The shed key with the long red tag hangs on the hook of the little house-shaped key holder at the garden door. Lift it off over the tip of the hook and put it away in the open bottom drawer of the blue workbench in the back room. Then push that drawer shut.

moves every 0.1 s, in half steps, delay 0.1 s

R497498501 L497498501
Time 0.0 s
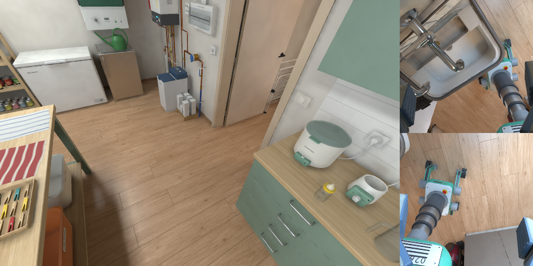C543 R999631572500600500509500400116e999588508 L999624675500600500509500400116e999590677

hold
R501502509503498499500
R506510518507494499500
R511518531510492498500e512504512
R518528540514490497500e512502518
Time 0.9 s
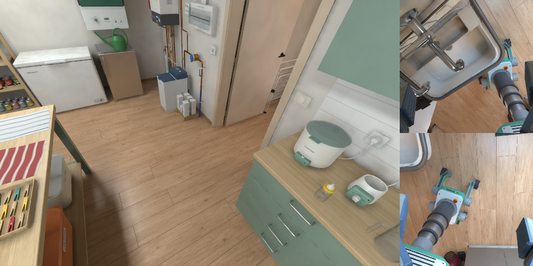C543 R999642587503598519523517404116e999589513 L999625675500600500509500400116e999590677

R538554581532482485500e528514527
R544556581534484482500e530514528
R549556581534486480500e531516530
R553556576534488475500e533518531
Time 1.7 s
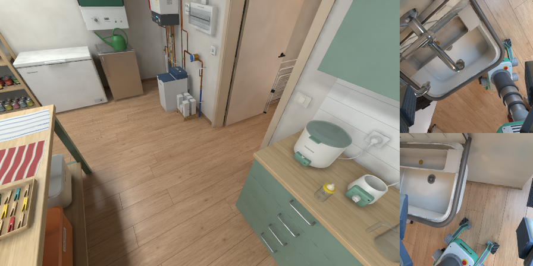C543 R999665617525577559549542424116e999595525 L999625675500600500509500400116e999590677

R565546527520506458500e530526532 L496498500
R565544516515510459500e527526533
R563540505509512458500
R557536493504514458500
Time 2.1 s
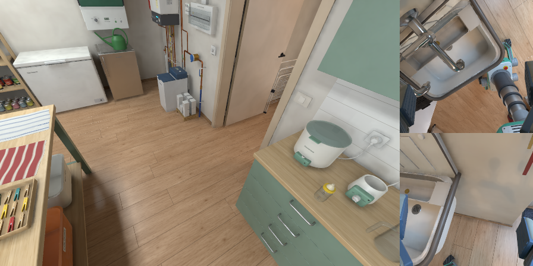C543 R999675621548560564556535425116e999600532 L999625675500600500509500400116e999590677

R552532485502514460500e523526529
R546528478499516461500e522528524
R539524473496516464500e520526524
R533518473493516469500e516522524
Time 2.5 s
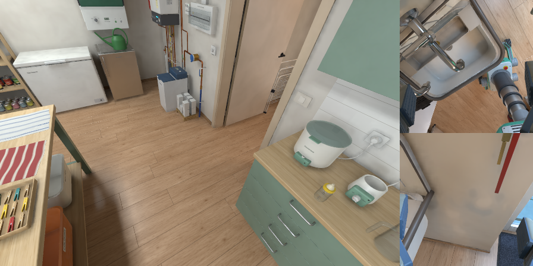C543 R999682617568545558556520419116e999604537 L999625675500600500509500400116e999590677

R526514474492514473500e515520521
R518510477492512477500e514518519
R513508479494510482500
R509504484496506488500
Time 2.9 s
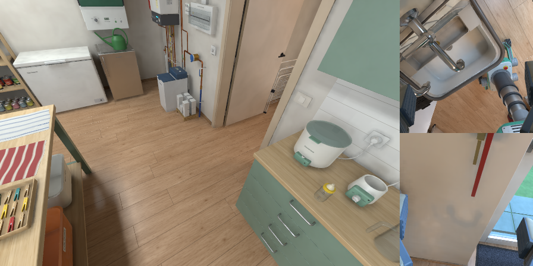C543 R999685612579536550551507414116e999606540 L999625675500600500509500400116e999590677

R504502491497504492500
hold
hold
hold
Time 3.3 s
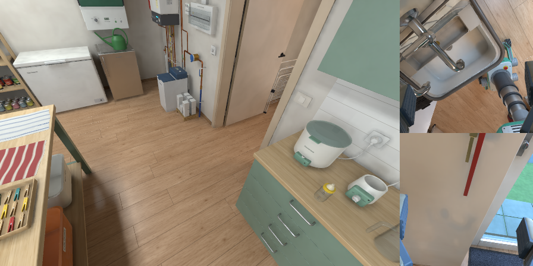C543 R999685611581534548550504413116e999607542 L999625675500600500509500400116e999590677

hold
hold
hold
R496492498
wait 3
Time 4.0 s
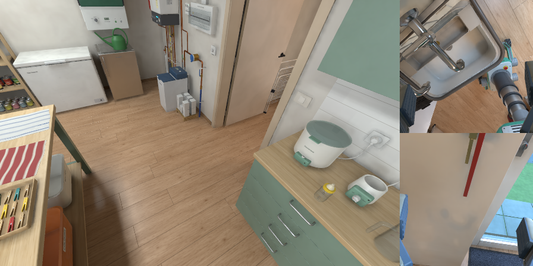C543 R999685611581534548550504413116e999606542 L999625675500600500509500400116e999590677

R526498515500500500460
R554498531500500500460
R570500540500500500460
R567500537
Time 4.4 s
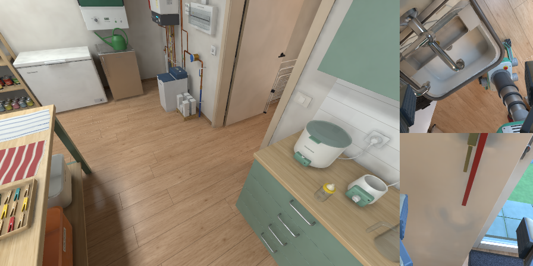C543 R999685616581534548550504413107e999611547 L999625675500600500509500400116e999590677

R549498529500500500460
R529496519500500500460
R511496509500500500464
hold
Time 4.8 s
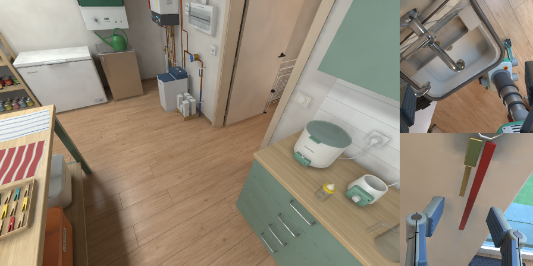C543 R999685621581535548550504413032e999617551 L999625676500600500509500400116e999590677

hold
R499496497500500500468
R499496497
hold
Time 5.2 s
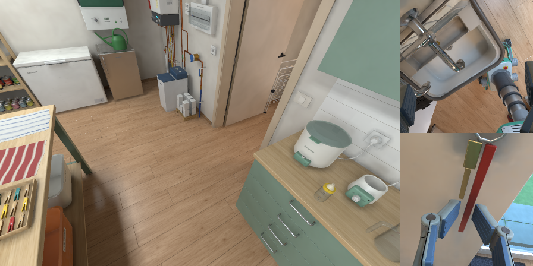C543 R999685621581535548550504413008e999617551 L999625676500600500509500400116e999590677

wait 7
R496492498
R497486497
R492482494
R484484491
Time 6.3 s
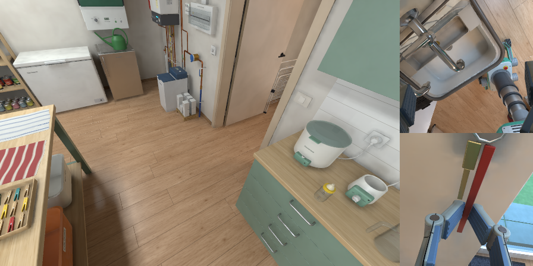C543 R999684621581535548550504413008e999616551 L999625676500600500509500400116e999590677

R474488485
R464492478
R448492468
R433494459500502504500
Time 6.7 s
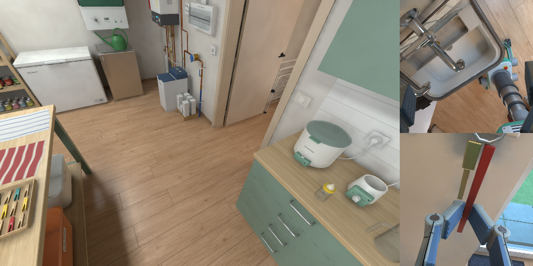C543 R999682618581535548549504413008e999612548 L999625676500600500509500400116e999590677

R431488447496504514500
R435484443493508523500
R442480437490512530500
R444480436487514536500
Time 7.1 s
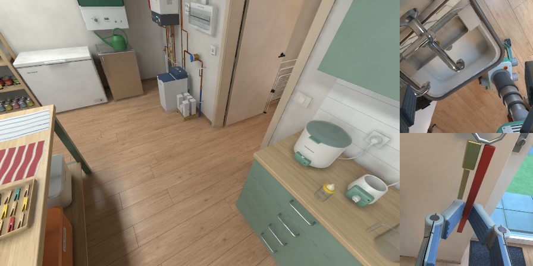C543 R999681608579542545547506412008e999601543 L999625675500600500509500400116e999590677

R445480434486514538500
R445480434486514538500
R445480434487512536500
R444478436487512536500
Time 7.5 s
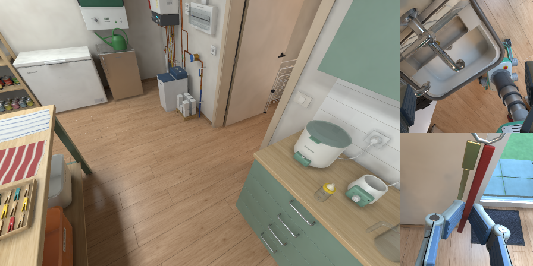C543 R999678595569564533537509407008e999587546 L999625675500600500509500400116e999590677

R443478435486514538500
R443478435485514537500
R445476434485514537500
R445478434486514538500
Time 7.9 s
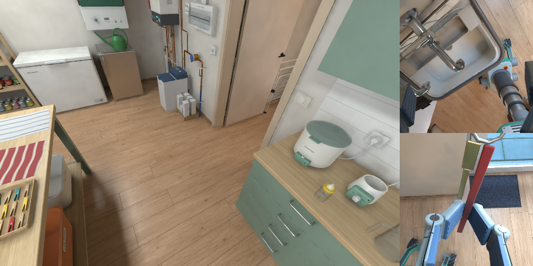C543 R999674580551583520525507403008e999579554 L999625675500600500509500400116e999590677

R445478434487514536500e475496529
R443478433487514536500e481500525
R443476435486512538500e490502520
R446478438487512536500
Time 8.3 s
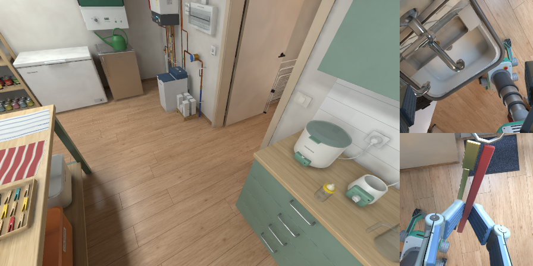C543 R999670569534594510515504401008e999578557 L999625675500600500509500400116e999590677

R465484459491508522500
R485492483496504509500
hold
hold
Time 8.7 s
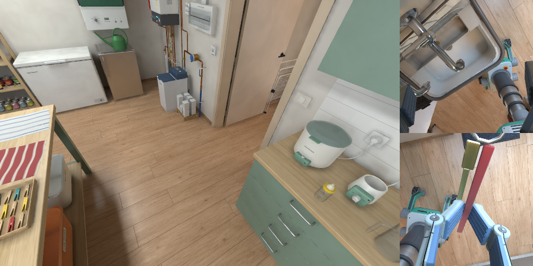C543 R999668560518598502509501400008e999578558 L999625675500600500509500400116e999590677

hold
hold
B500500499
B500500497
B500500493
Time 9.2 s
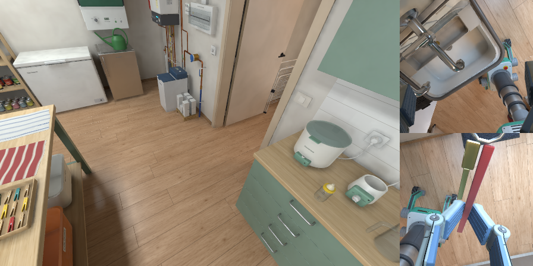C543 R999668560518598502509501400008e999578558 L999625675500600500509500400116e999590677

B500500488
B500500484
B500500480
B500500476
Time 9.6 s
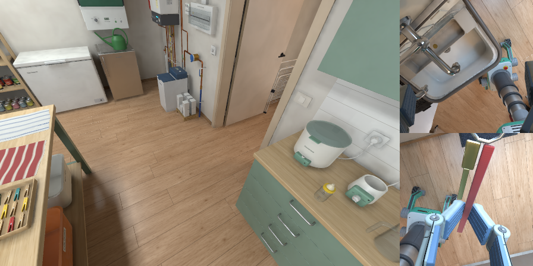C543 R999668554518598501505501400008e999578557 L999625669500600500505500400116e999590675

B500500472
B500500468
B500500464
B500500460
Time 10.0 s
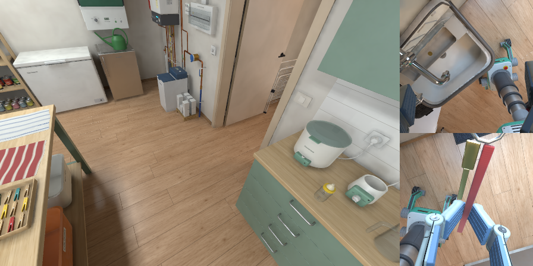C543 R999668543518598500496501400008e999578553 L999625656500600500496500400116e999590669

B500500457
B500500453
B500500449
B500500445
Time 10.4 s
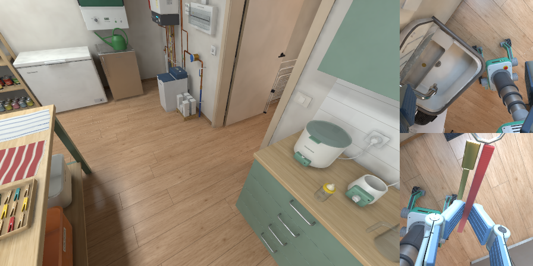C543 R999668528518598498483501401008e999578549 L999625636500600500483500402116e999590660

B500500442
B500500440
B500500436
B500500433
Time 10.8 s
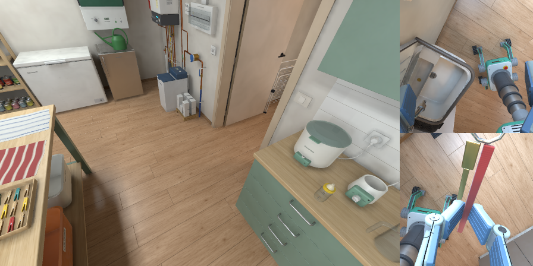C543 R999668509517598495466501406008e999578545 L999625610500600500466500406116e999590647

B500500430
B500500428
B500500425
B500500423
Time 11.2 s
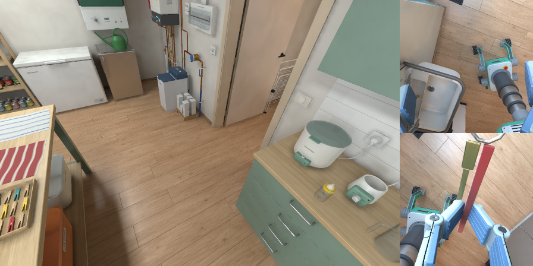C543 R999668491516598491448501415008e999578542 L999625578500600500448500415116e999590629

B500500420
B500500418
B500500416
B500500414
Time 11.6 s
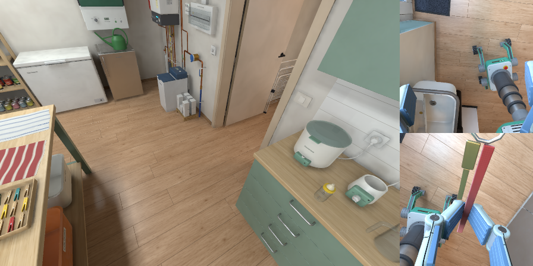C543 R999668477513598488430501429008e999578543 L999625544500600500429500429116e999590609

B500500413
B500500412
B500500410
B500500409
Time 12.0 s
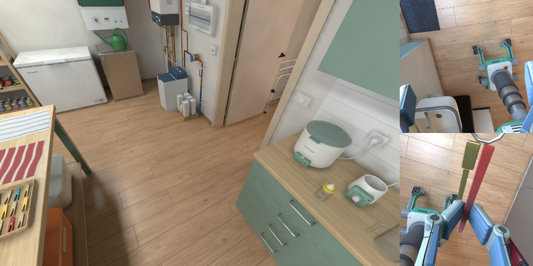C543 R999668469510598485414501449008e999578547 L999625510500600500414500449116e999590586

B500500408
B500500407
B500500407
B500500406
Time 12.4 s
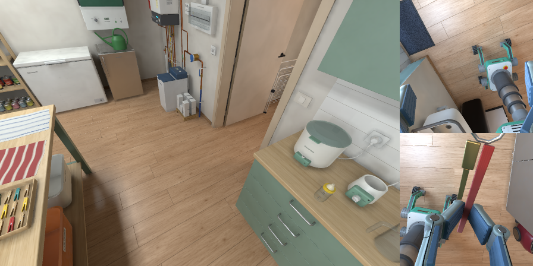C543 R999668470506598483404501473008e999578556 L999625482500600500404500473116e999590564

B500500406
B500500406
B500500407
B500500408
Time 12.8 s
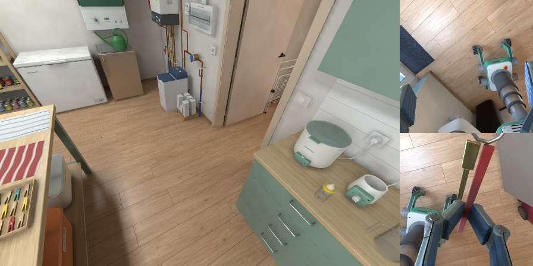C543 R999668481501598482400501500008e999578568 L999625462500600500400500500116e999590544

B500500408
B500500408
B500500409
B500500410
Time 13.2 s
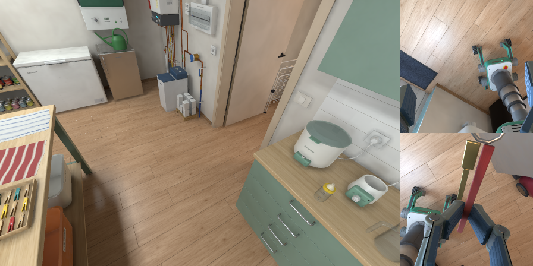C543 R999668498497598482403501522008e999578579 L999625453500600500403500523116e999590533

B500500412
B500500413
B500500415
B500500417
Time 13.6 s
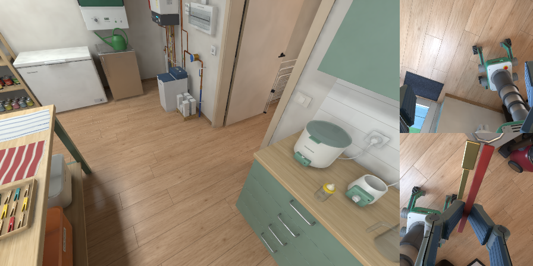C543 R989668526492598484413501549008e999578599 L999625453500600500413500549116e999590520

B500500419
B500500421
B500500423
B500500425
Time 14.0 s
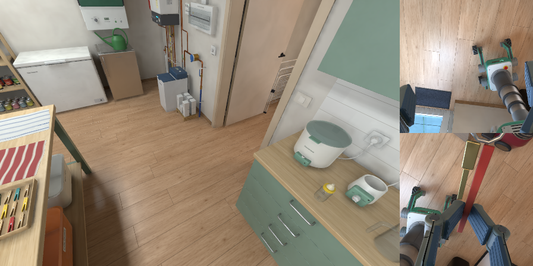C543 R975668550489598486424501565008e999578610 L999625461500600500424500565116e999590517

B500500428
B500500431
B500500434
B500500437
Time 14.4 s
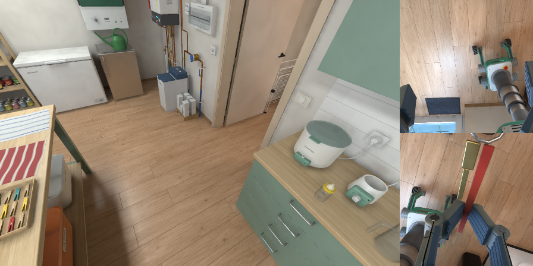C543 R965668580486598489441501581008e999578626 L999625476500600500441500581116e999590517

B500500440
B500500443
B500500447
B500500450
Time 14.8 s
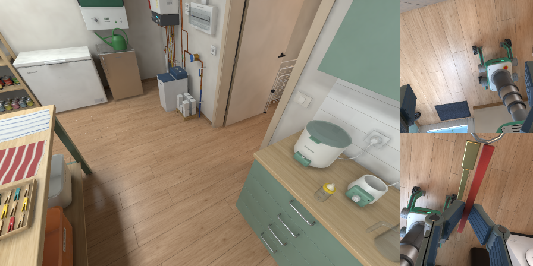C543 R963668600484598491453501588008e999578634 L999625490500600500453500588116e999590520

B500500454
B500500457
B500500461
B500500465
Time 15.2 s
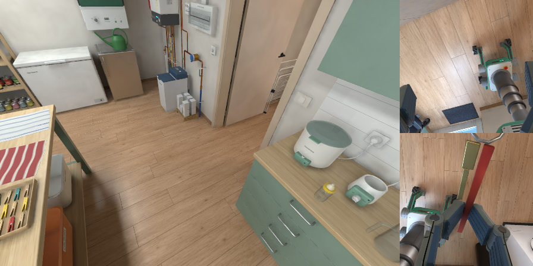C543 R963668620483598493466501594008e999578643 L983625506500600500466500594116e999590525

B500500469
B500500473
B500500477
B500500481
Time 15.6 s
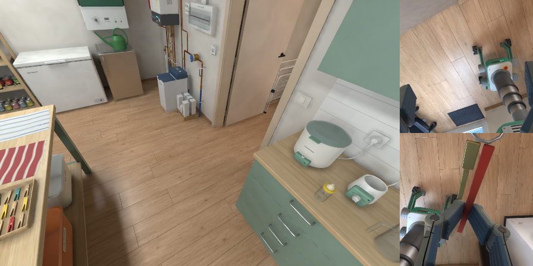C543 R964668631483598495474501597008e999578647 L975625516500600500474500597116e999590528

B500500485
B500500489
B500500494
hold
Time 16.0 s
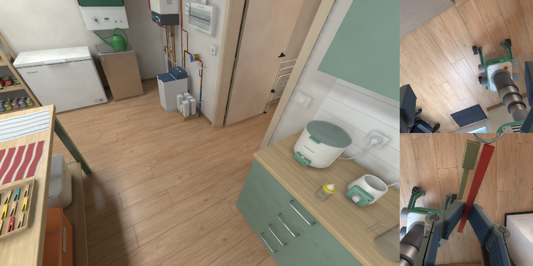C543 R965668635483598495477501597008e999578649 L972625520500600500477500597116e999590529

hold
hold
B501499500
B505496500
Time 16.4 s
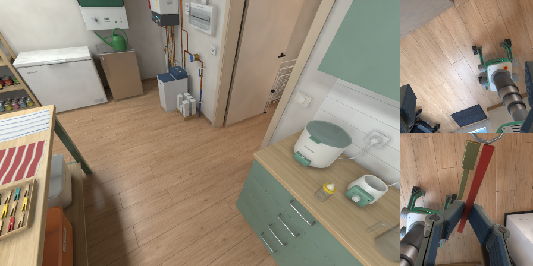C543 R965668635483598495477501597008e999578649 L972625520500600500477500597116e999590529

B509492500
B514487499
B519483499
B524479499
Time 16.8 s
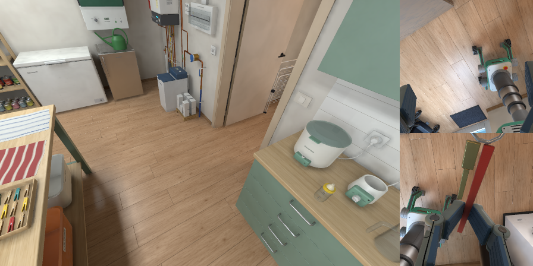C543 R960667638482598496477500597008e999578652 L966625522500600500478500597116e999590533

B529476499
B533472499
B537469499
B540465498
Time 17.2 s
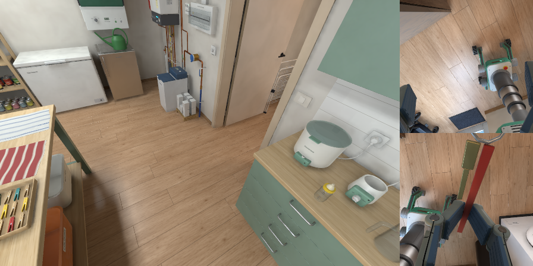C543 R947667646483598495478501597008e999578658 L953625530500600500478500598116e999590539

B544462498
B547459498
B550457498
B553455498
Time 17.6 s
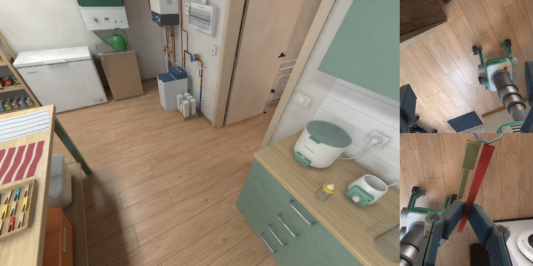C543 R922667659483598496478500598008e999578673 L928625544500600500478500598116e999590553

B555453498
B557451498
B558450497
B559449497
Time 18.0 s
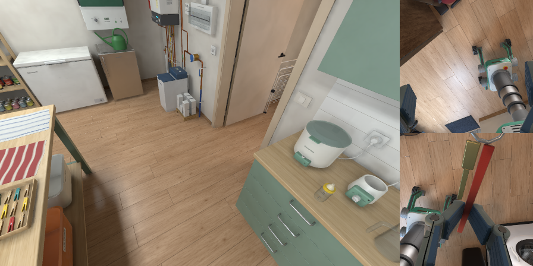C543 R896667674483598496479500598008e982578687 L901625559500600500479500598116e983590568

B559449498
B559448498
B559449498
B559449497
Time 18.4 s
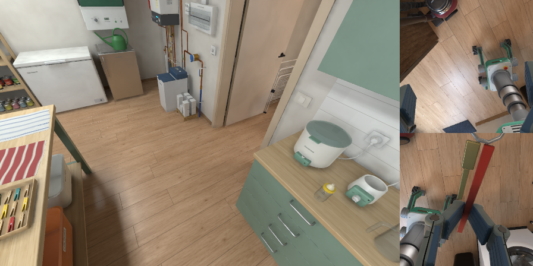C543 R871668689483598496479501598008e962578699 L876625573500600500480500598116e962590579

B557451497
B556452498
B554454498
B552455498
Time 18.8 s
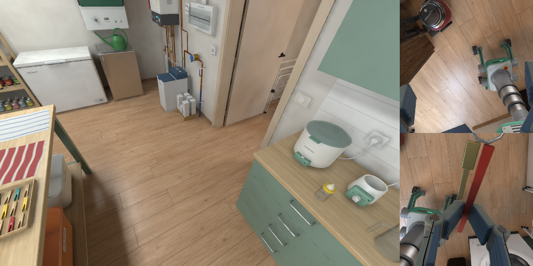C543 R845668705483598496480501598008e935578714 L848625589500600500480500598116e935590595

B548457498
B546460498
B542464498
B539467498
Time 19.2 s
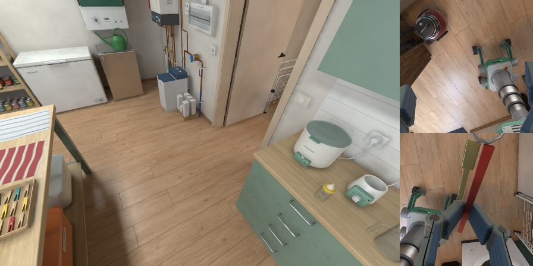C543 R822668719483598496481501598008e912578728 L825625604500600500481500598116e911590608

B535470499
B531473499
B526477499
B522481499
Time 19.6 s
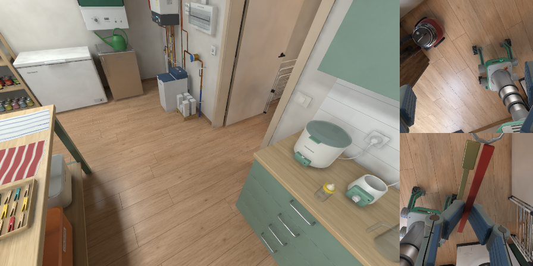C543 R805668729483598496481501598008e892578739 L807625614500600500481500598116e891590620

B517485499
B512490499
B507494500
B504497500
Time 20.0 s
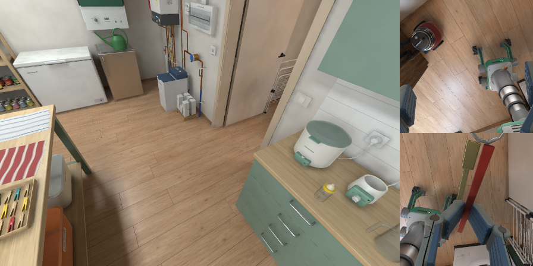C543 R799668733483598496481501598008e886578743 L801625618500600500481500598116e884590623

B505496502
B512493504
B520488507
B528483509
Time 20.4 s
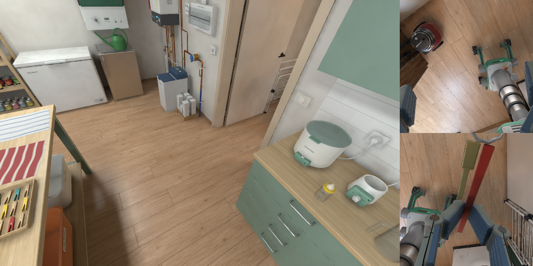C543 R796667732482598496480500598008e883578744 L799624617500600500481500598116e882590624

B535478512
B543474514
B548471516
B553468518
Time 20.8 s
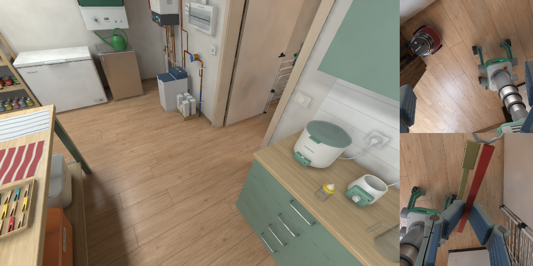C543 R775667735483598495477501597008e860578749 L782625619500600500477500597116e864590630

B558466519
B561465520
B563463521
B564462521
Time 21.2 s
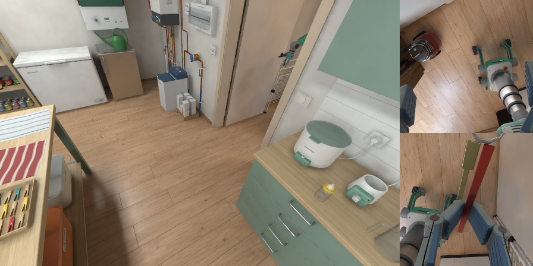C543 R750668735483598494472501596008e839578753 L763625620500600500472500596116e848590634

B564462521
B563463521
B561464520
B558466519
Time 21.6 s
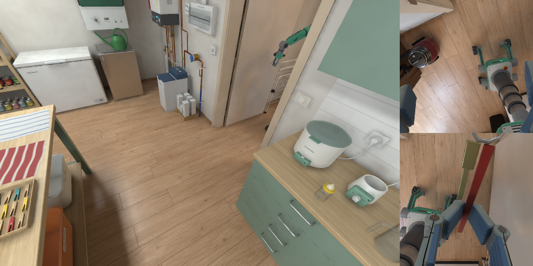C543 R719668734483598493466501594008e807578757 L740625620500600500466500594116e824590639

B553469518
B548471516
B542475514
B535479512
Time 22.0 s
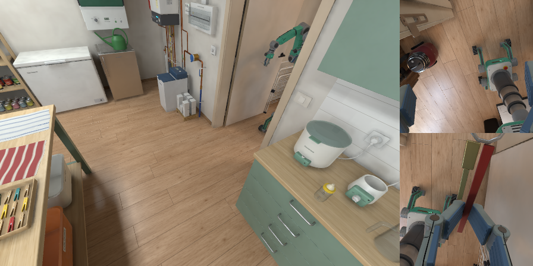C543 R692668732484598492461501592008e775578759 L718625619500600500461500592116e799590642

B528483509
B520487507
B512492504
B506497502
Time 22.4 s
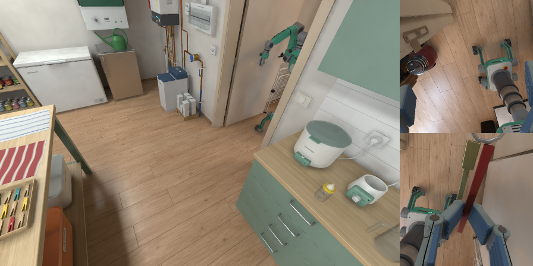C543 R681668730484598492459501591008e764578760 L710625618500600500459500591116e790590643

B507499501
B515498503
B527495505
B538493507
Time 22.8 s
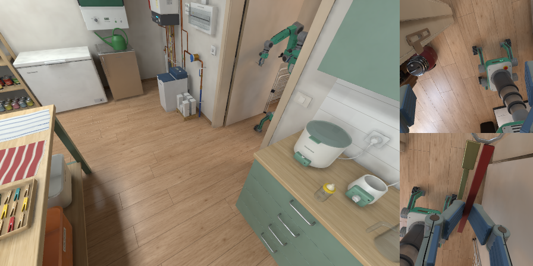C543 R677667727483598492458500591008e758578758 L707624615500600500458500591116e785590641

B547491508
B554490510
B561490511
B566490512
